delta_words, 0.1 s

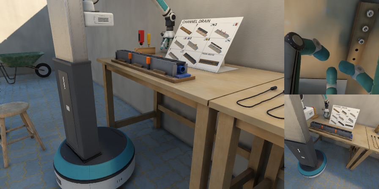R 227 178 1633, -1 100 -1, 94 1 -34, 22, tips 0 -19 132, 111 -36 131, 11 16 133, -11 15 133, -113 -36 129. Base. Camera 1100, 0 34 94, 100 1 0

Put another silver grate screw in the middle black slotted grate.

R right 28 down 4 away 29 ccw 3 tipright 1 close 1t500500500i502499498m500500500r500500500l500500500 B500500500
